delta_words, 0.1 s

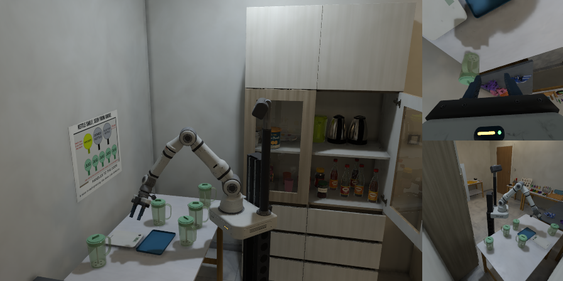R -456 989 1871, -33 82 -47, 82 -1 -57, 52. Base. Camera 1255, 0 27 96, 100 1 0

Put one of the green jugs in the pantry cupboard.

R left 47 down 28 away 4 tipaway 0
